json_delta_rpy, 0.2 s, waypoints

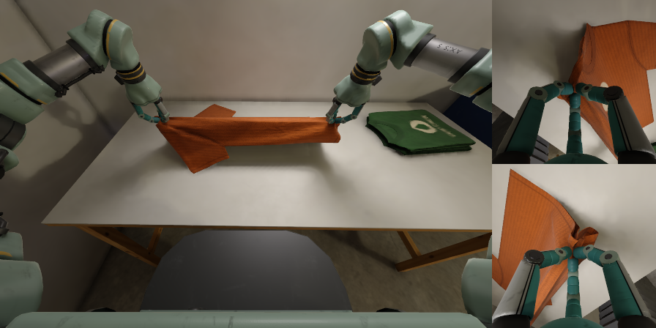R 595 -299 981, 21 0 -98, -98 1 -21, 3, tips 0 -11 144, 7 3 143, -9 3 143. L 598 290 981, 21 0 -98, 98 0 21, 3, tips 0 11 144, 8 -4 143, -9 -3 143. Base. Head 0 48. Camera 105 0 1303, 67 0 -75, 0 -100 0

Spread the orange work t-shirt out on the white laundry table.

{"right": {"position": {"x": 13.9, "y": -0.1, "z": 24.7}, "rotation": {"roll": 0.0, "pitch": -2.4, "yaw": 0.0}, "grip": 0.06, "thumb": {"thumb_x": 0.0, "thumb_y": 17.1, "thumb_z": -10.2}, "index": {"index_x": -21.0, "index_y": -10.7, "index_z": -15.4}, "middle": {"middle_x": 22.8, "middle_y": -11.6, "middle_z": -16.3}}, "left": {"position": {"x": 13.9, "y": 0.1, "z": 24.7}, "rotation": {"roll": 0.5, "pitch": -2.4, "yaw": 0.0}, "grip": 0.06, "thumb": {"thumb_x": 0.0, "thumb_y": -16.7, "thumb_z": -10.1}, "index": {"index_x": -21.8, "index_y": 12.0, "index_z": -16.1}, "middle": {"middle_x": 20.8, "middle_y": 9.6, "middle_z": -14.4}}, "base": {"forward": 0.1, "left": 0.1, "turn_left": 0.0}, "head": {"pan": -0.1, "tilt": 0.0}}
